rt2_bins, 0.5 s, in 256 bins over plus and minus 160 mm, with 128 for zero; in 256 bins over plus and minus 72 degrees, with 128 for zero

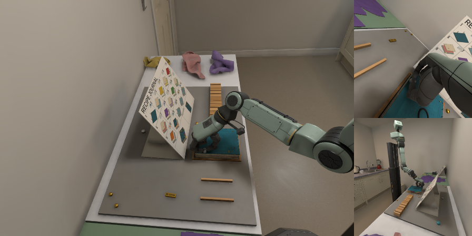R 528 -266 47, 2 1 -100, 97 22 2, 4, tips 22 39 128, 25 70 131, 8 53 77, -13 50 68. Base. Camera 499 372 817, 15 -73 -67, -99 -12 -8

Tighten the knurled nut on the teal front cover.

0 127 128 128 128 127 74 255 128 128 128 128 128 128 128 128 128 128 129 128 128 128 128
